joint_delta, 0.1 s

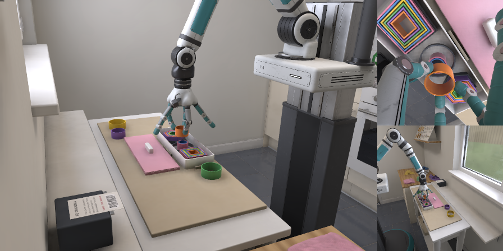R joints 7 36 121 0 23 85, 494 -49 97, 0 0 -100, -2 -100 0, 46, tips 0 -31 147, 107 -35 134, 18 24 147, -19 25 147, -107 -34 135. Torso joints 776. Base. Camera 930 947 496, -40 -85 -34, -91 41 2

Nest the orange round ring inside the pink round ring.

R493513500509489499485t500502499i500500500m498498499r501499499l497499497 B500500500
